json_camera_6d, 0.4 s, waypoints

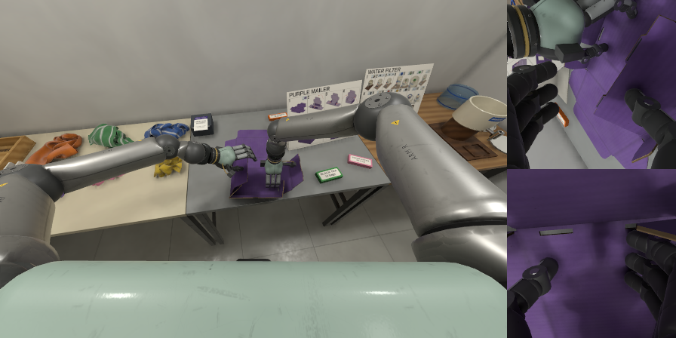R 88 42 830, 0 57 82, 1 82 -57, 66, tips 0 -43 145, 23 41 146, 0 41 147, -23 41 147. L -33 -30 717, 71 10 70, -59 64 50, 66, tips 0 43 145, 23 -41 147, 0 -41 147, -23 -41 147. Base. Head 0 56. Camera 1551, 0 -56 -83
{"right": {"position": [0.088, 0.042, 0.830], "rotation": [1.000, -0.006, 0.002, 0.006, 0.822, -0.569], "gripper": 0.066, "thumb": [0.000, -0.043, 0.145], "index": [0.023, 0.041, 0.146], "middle": [0.000, 0.041, 0.147], "ring": [-0.023, 0.041, 0.147]}, "left": {"position": [-0.033, -0.030, 0.717], "rotation": [0.393, 0.762, -0.514, -0.585, 0.639, 0.500], "gripper": 0.066, "thumb": [0.000, 0.043, 0.145], "index": [0.023, -0.041, 0.147], "middle": [0.000, -0.041, 0.147], "ring": [-0.023, -0.041, 0.147]}, "base": [0.000, 0.000, 0.000], "head": [0.003, 0.976]}

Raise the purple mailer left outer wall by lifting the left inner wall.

{"right": {"position": [0.088, 0.052, 0.842], "rotation": [1.000, -0.011, -0.006, 0.005, 0.822, -0.570], "gripper": 0.051, "thumb": [0.000, -0.040, 0.146], "index": [0.023, 0.042, 0.147], "middle": [0.000, 0.039, 0.147], "ring": [-0.023, 0.031, 0.147]}, "left": {"position": [-0.111, -0.039, 0.712], "rotation": [0.393, 0.761, -0.516, -0.582, 0.640, 0.501], "gripper": 0.067, "thumb": [0.000, 0.043, 0.145], "index": [0.023, -0.041, 0.147], "middle": [0.000, -0.042, 0.147], "ring": [-0.023, -0.041, 0.147]}, "base": [0.000, 0.000, 0.000], "head": [0.002, 0.976]}
